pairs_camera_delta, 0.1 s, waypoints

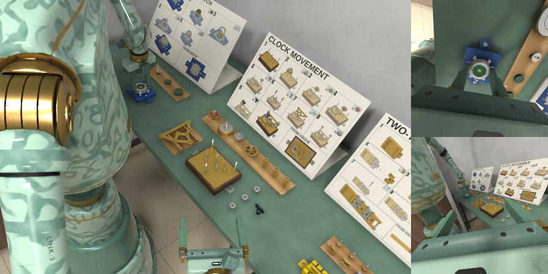R 13 188 833, -7 -70 71, 100 -2 8, 110. L -238 -193 1409, -8 66 74, 77 -43 47, 46. Base. Camera 978, 8 -67 -74

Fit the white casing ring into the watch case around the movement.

R: position x=-1 y=+0 z=+0 | L: position x=+4 y=-11 z=-3 rotation rx=-0.1 ry=+0.4 rz=-0.8 grip=-16 | base forward=+0 left=+0 turn_left=+0.0
